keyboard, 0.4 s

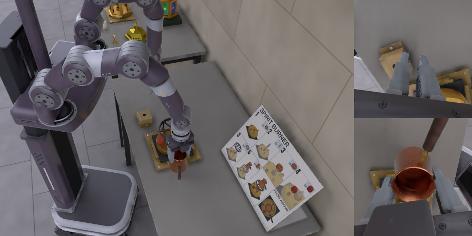R 56 1041 747, 1 100 0, -88 1 -47, 60. L -59 1083 1149, 0 100 0, 98 0 -21, 16. Base. Camera 1222, 3 74 67, 100 -5 0

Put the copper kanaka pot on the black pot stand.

R> a9 r50 w75 x5
